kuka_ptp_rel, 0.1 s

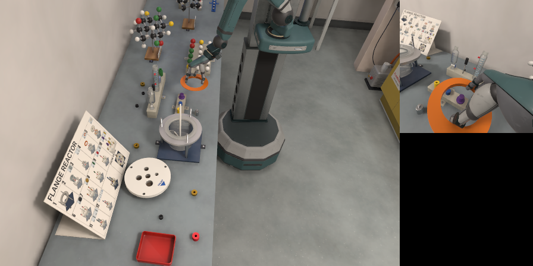R joints 65 36 126 -27 38, 317 -465 132, 43 -5 -90, -7 -100 3, 45, tips 16 8 126, 15 93 127, 6 44 74. Torso joints 700. Base. Camera 1614 -550 1173, -66 7 -74, 4 100 5

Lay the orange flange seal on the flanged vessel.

PTP_REL {A1 -1.53, A2 -0.94, A3 -2.42, A4 3.53, A5 0.04}
GRIP(96.0)
SET_thumb({thumb_x 0.3, thumb_y -1.2, thumb_z -0.8})
